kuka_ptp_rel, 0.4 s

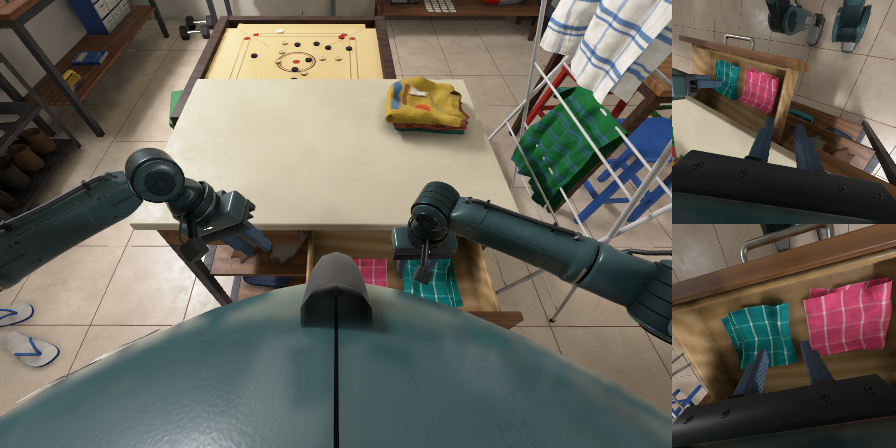R joints 41 36 -70 98 48 -86 57, 403 -166 764, 1 -5 -100, 0 100 -5, 46. L joints 36 51 -53 112 76 -72 47, 389 145 868, -1 -46 -89, 0 89 -46, 28. Torso joints 436. Base. Head 0 55. Camera 101 0 1353, 57 0 -82, 0 -100 0

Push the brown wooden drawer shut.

R: PTP_REL {A1 0.48, A2 1.11, A3 -0.65, A4 3.09, A5 -0.04, A6 -0.67, A7 -2.46}
R: GRIP(25.0)
